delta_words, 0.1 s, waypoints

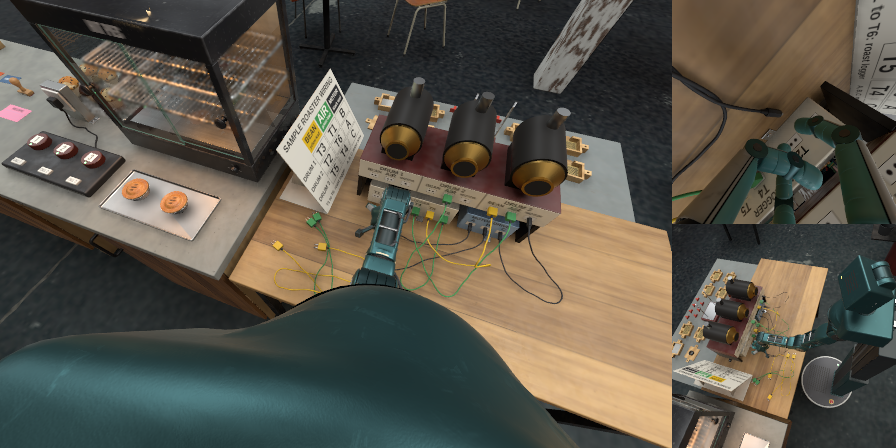R 153 798 500, 3 74 67, 4 -67 74, 34, tips 0 29 106, 20 12 152, -21 12 153. Base. Head 19 60. Camera 852, 0 87 50, 100 0 0

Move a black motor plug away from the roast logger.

R left 1 down 16t500500500i500500500m500500500 B500500499
